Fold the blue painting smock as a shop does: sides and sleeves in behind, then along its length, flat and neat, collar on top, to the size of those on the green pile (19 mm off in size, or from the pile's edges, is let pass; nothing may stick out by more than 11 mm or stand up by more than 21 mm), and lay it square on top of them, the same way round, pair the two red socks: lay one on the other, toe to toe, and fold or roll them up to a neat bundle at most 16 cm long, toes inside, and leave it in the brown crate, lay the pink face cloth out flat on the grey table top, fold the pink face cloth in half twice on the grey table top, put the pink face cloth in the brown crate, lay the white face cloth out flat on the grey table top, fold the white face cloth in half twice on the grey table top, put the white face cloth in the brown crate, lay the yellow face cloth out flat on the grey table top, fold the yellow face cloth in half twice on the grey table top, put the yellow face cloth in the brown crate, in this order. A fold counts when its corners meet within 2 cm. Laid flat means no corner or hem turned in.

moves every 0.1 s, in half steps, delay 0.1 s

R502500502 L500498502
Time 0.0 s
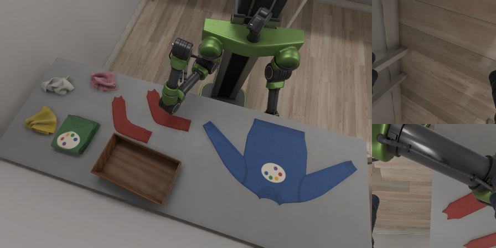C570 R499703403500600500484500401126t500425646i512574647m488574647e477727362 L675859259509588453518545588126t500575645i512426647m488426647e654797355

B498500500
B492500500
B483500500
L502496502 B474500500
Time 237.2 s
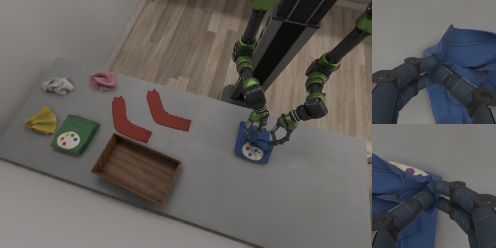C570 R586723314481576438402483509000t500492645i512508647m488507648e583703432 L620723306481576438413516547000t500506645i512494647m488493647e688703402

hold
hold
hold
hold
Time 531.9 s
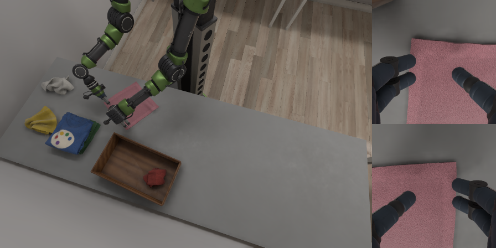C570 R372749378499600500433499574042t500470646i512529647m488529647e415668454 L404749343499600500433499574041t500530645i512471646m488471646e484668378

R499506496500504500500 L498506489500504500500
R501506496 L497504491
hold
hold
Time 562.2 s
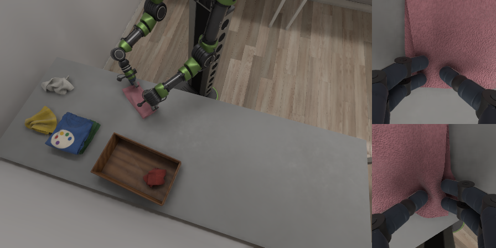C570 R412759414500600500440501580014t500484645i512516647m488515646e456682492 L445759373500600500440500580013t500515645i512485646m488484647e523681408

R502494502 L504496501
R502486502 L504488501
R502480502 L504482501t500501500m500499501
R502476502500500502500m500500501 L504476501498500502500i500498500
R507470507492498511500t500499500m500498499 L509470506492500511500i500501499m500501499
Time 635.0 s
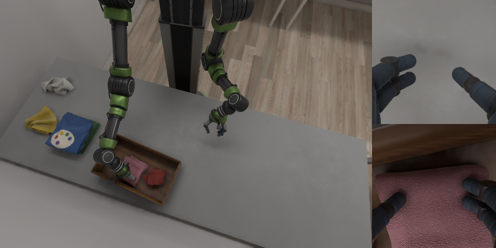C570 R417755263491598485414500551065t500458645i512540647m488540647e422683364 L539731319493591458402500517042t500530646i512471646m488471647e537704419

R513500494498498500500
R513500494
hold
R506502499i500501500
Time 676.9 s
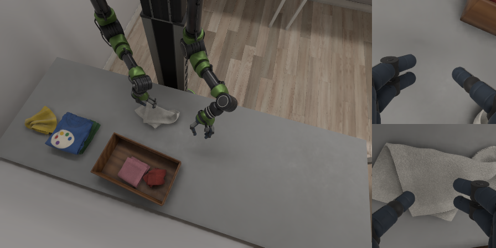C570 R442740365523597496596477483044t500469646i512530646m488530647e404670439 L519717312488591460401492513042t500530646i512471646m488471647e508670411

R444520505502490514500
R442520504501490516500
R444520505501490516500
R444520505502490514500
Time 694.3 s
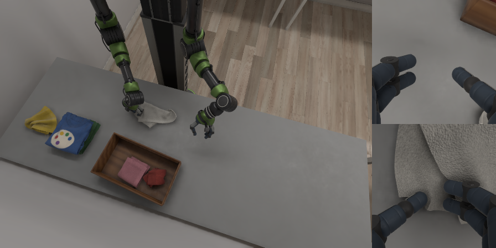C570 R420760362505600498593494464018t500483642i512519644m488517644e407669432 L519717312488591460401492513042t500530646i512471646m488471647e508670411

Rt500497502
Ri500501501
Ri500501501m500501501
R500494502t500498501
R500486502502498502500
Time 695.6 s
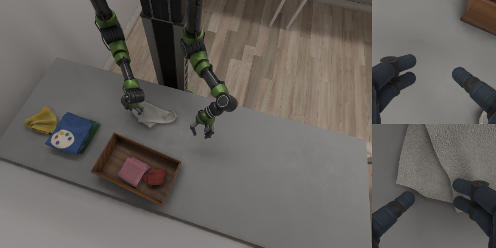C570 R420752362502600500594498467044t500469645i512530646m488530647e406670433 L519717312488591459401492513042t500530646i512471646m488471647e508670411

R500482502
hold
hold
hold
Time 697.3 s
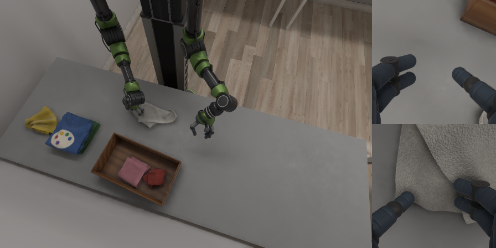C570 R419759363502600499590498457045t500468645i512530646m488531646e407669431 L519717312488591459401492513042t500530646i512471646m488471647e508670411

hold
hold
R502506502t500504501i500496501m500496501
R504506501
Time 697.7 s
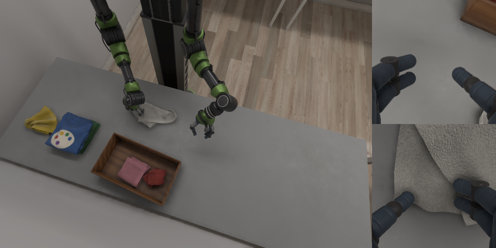C570 R419759363502600499590498457045t500468645i512530646m488530646e407669431 L519717312488591459401492513042t500530646i512471646m488471647e508670411

R506506499t500505500i500496500
R506506501t500506499i500495500m500495500
R506506501t500506499i500496500m500495500
R504506501t500505500i500496501m500496500
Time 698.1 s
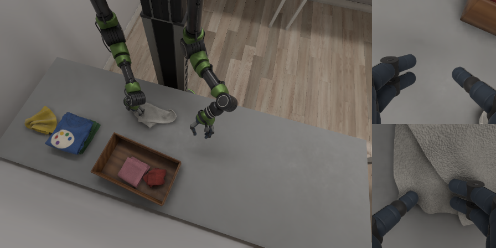C570 R421759363502600499590497457033t500474645i512524646m488525646e407669430 L519718312488591459401492513042t500530646i512471646m488471647e508670411

R504506501t500504501i500497501m500496501
R504504501t500504501i500497501m500496501
R506506501t500505500i500496501
R506506501t500506500i500496501m500496501
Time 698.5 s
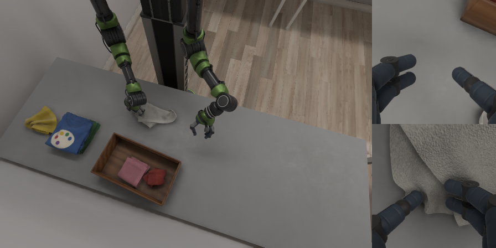C570 R422759362502600499590498457022t500479646i512519646m488519646e408669429 L519717312488591459401492513042t500530646i512471646m488471647e508670411

R504506501t500506500i500496501m500496501
R504506501t500506500i500496501m500496501
R504506501t500506499i500496500m500496500
R506506499t500507499i500496500m500495500
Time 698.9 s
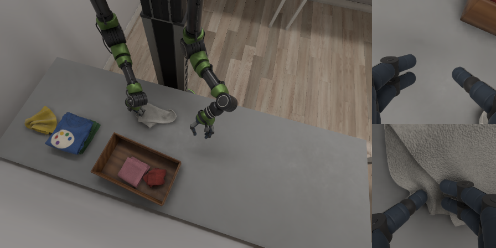C570 R423759362502600499590498457013t500484646i512514646m488515646e408669428 L519717312488591459401492513042t500530646i512471646m488471647e508670411

R506506499t500506499i500496500m500496500
Rt500506500m500496501
R504506501t500506500i500497501m500497501
R504506501t500501500i500497501m500496501
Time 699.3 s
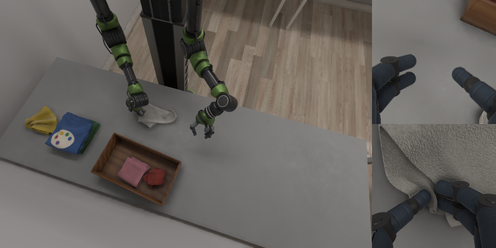C570 R424759361502600499590498457005t500488646i512510646m488510646e409669427 L519717312488591459401492513042t500530646i512471646m488471647e508670411

R504506501t500501499i500497501m500495500
Ri500496500m500495500
Ri500496501m500495500
Ri500496501m500499500
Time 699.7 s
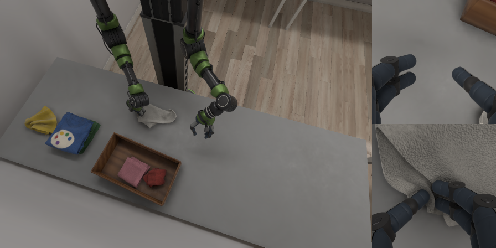C570 R425759361502600499590498457004t500486647i512506646m488507647e409669427 L519717312488591459401492513042t500530646i512471646m488471647e508670411

Ri500496500
Rt500505498i500499499m500498499
Rt500514494i500493496m500491496
Rt500523488i500486492m500484492
Rt500529483i500481489m500479489
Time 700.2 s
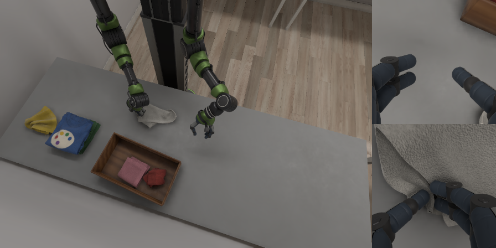C570 R425759361502600499590498457000t500487646i512504646m488505646e409669427 L519717312488591459401492513042t500530646i512471646m488471647e508670411

Ri500482490
Rt500526485i500482491
R500502502m500482491
R500492502498500498500
R500482500497500493500
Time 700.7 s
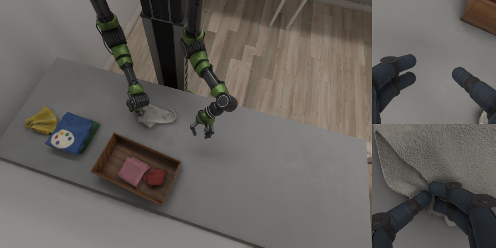C570 R425759361501600499590498457000t500489645i512502645m488503645e409669426 L519717312488591460401492513042t500530646i512471646m488471647e508670411

R500472500495502491500
R502468500495502491500
R502466500495502491500
R502466500495502491500
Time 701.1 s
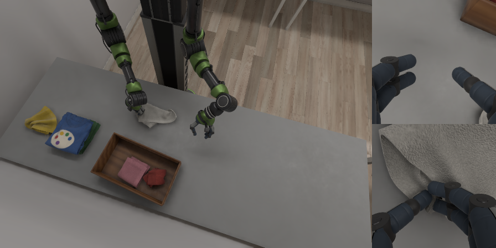C570 R425755360506600497590493456000t500490645i512502645m488503645e408669430 L519717312488591460401492513042t500530646i512471646m488471647e508670411

R505460493492506488500
R510454488491508484500
R515450484489510480500
R517448485487510480500
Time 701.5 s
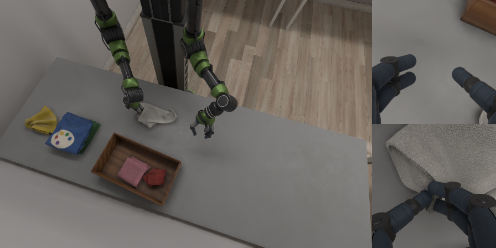C570 R426749359513599493588485454000t500490645i512502645m488503645e406670434 L519717312488591460401492513042t500530646i512471646m488471647e508670411

R515448484487512480500t500525486
R515450484487512480500
R517448485487510480500
R517448483487512480500
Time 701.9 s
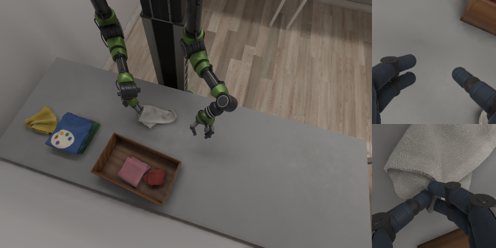C570 R430738355526595483580469449000t500490645i512502645m488503645e404670438 L519717312488591459401492513042t500530646i512471646m488471647e508670411

R522444477487516480500
R528440468485522481500
R533436463483524481500
R535436461483526481500
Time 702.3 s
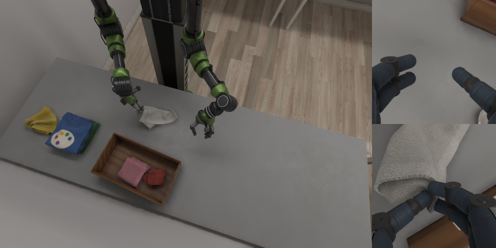C570 R434729351534590474572457445000t500490645i512502645m488503645e404670439 L519717312488591459401492513042t500530646i512471646m488471647e508670411

R535436463483526481500
R535436463485524483500
R532440465486522485500
R530444467488520488500
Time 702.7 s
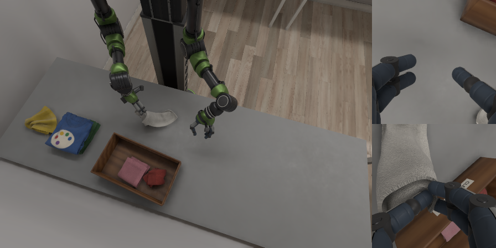C570 R441716343538582458556443440000t500490645i512502645m488503645e405670437 L519717312488591459401492513042t500530646i512471646m488471647e508670411

R528448468488520490500
R528450468489518492500
R528450468489518492500
R527452472489516492500
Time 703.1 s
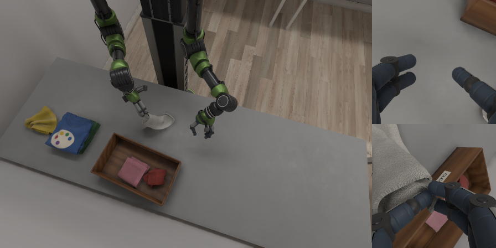C570 R447707336537576447545436438000t500490645i512502645m488503645e406670434 L519717312488591460401493513042t500530646i512471646m488471647e508670411

R518466481493512493500
hold
hold
hold
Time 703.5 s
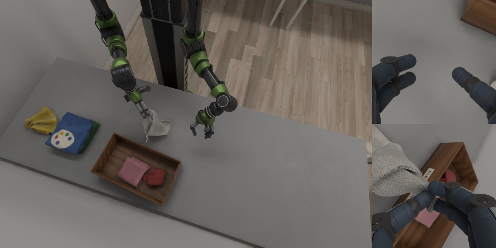C570 R450702333536573442538432437000t500490645i512502645m488503645e407669432 L519718312488591460401492513042t500530646i512471646m488471647e508670411

R499498504 L500496502
R499488504e500490500 L500488502e500490500
R500472502e500474500 L500472502e500474500
R500456502e500458500 L500454502e500458500
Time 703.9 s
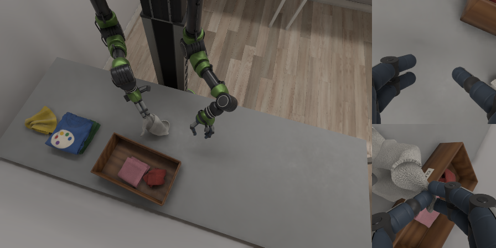C570 R449701333536573442538432437000t500490645i512502645m488503645e407669432 L519717312488591460401492513042t500530646i512471646m488471647e508669411

R500446502e500450500 L500446502e500450500
R499446504e500448500 L500446502e500448500
R499454504e500452502 L500454502e500452500
R500472502e500468502 L500472502e500468500
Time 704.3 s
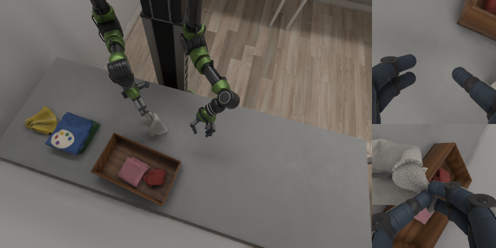C570 R450692333536573442538432437000t500490645i512502645m488503645e407661432 L519708312488591459401493513042t500530646i512471646m488471647e508661411

hold
hold
R498498502
hold
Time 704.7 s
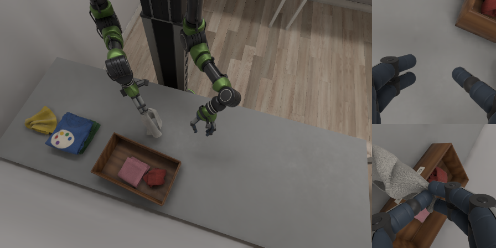C570 R450689333536573442538432437000t500490645i512502645m488503645e407657432 L519705312488591459401492513042t500530646i512471646m488471647e508657411

hold
hold
hold
hold
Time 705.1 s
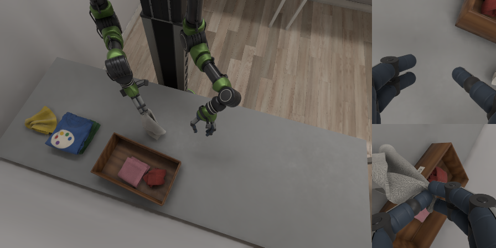C570 R449689332536573442538432437000t500490645i512502645m488503645e407657432 L519705312488591460401492513042t500530646i512471646m488471647e508657411

hold
hold
hold
hold
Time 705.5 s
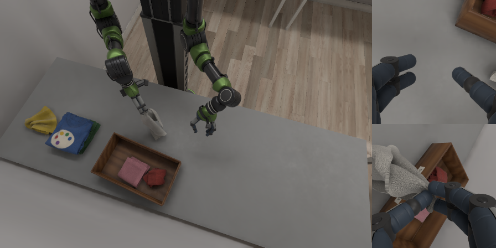C570 R449689332536573442538432437000t500490645i512502645m488503645e407657432 L519705312488591460401492513042t500530646i512471646m488471647e508657411

hold
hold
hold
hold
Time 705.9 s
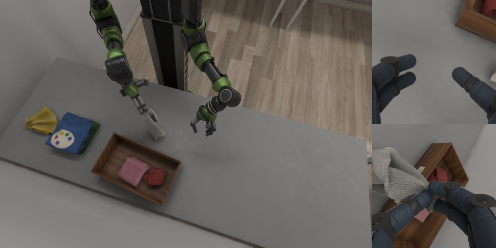C570 R449689333536573442538432437000t500490645i512502645m488503645e407657432 L519705312488591460401492513042t500530646i512471646m488471647e508657411

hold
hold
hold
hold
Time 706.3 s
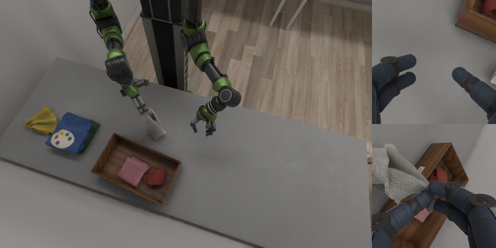C570 R449689332536573442538432437000t500490645i512502645m488503645e407657432 L519705312488591460401492513042t500530646i512471646m488471647e508657411

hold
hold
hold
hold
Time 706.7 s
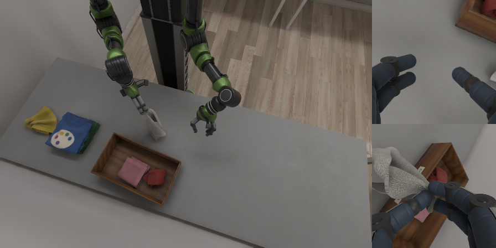C570 R449689332536573442538432437000t500490645i512502645m488503645e407657432 L519705312488591460401492513042t500530646i512471646m488471647e508657411

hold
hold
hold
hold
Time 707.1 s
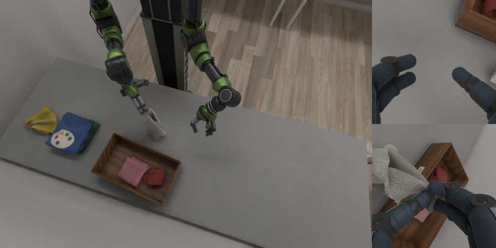C570 R449689332536573442538432437000t500490645i512502645m488503645e407657432 L519705312488591460401492513042t500530646i512471646m488471647e508657411

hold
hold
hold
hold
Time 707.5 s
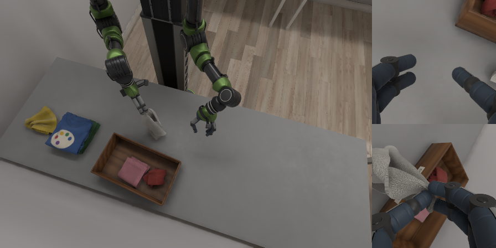C570 R449689332536573442538432437000t500490645i512502645m488503645e407657432 L519705312488591460401492513042t500530646i512471646m488471647e508657411

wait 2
R491508517
R482516531498500502500
R476524543
R476524545
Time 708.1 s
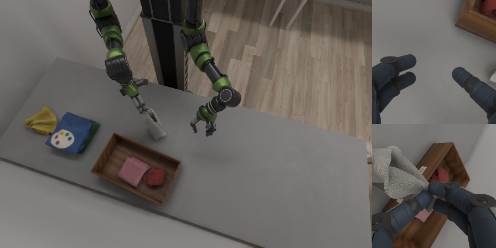C570 R448691335536573442538432438000t500490645i512502645m488503645e406657435 L519705312488591460401492513042t500530646i512471646m488471647e508657411

R476524543 L497498504
R474524542
R474524542
R476526543
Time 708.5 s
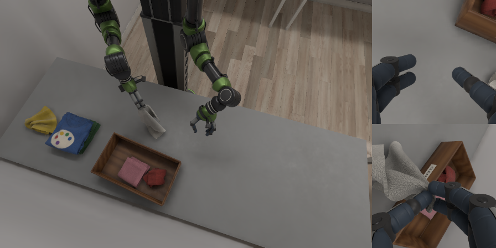C570 R443696343536573442539432438000t500490645i512502645m488503645e402657446 L519705312488591459401492513042t500530646i512471646m488471647e508657411

R479528541
R479530537502502502500
R480532535
R480534533
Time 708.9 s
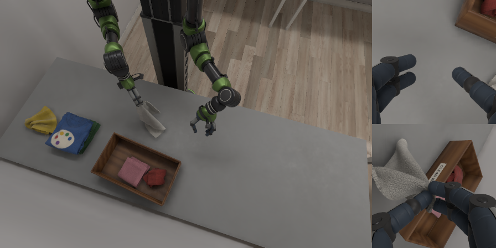C570 R440700349535573442539432438000t500490645i512502645m488503645e400656452 L519705312488591460401492513042t500530646i512471646m488471647e508657411

R480534535502500500500
R480534535
R482532535504500503500
R482532535
